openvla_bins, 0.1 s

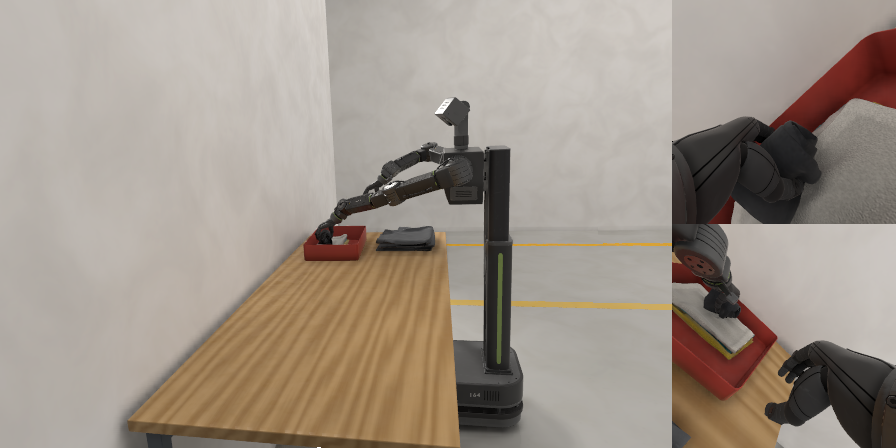R 187 -122 2601, -5 97 24, -99 -8 12, 36, tips 12 15 104, 18 64 105, 3 63 105, -11 64 102, -23 66 92. L -56 77 2452, -6 97 24, 99 9 -14, 34, tips 13 -15 104, 18 -60 105, 4 -63 105, -11 -57 102, -23 -58 91. Base. Camera 676, -6 -97 -22

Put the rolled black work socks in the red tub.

128 128 128 128 128 128 112 128 128 128 128 128 128 128 128 128 128 128 128 128 128 128 129 128 127 128 128 128 103 128 128 128 128 128 128 128 128 128 128 128 128 128 128 128 128 128 128
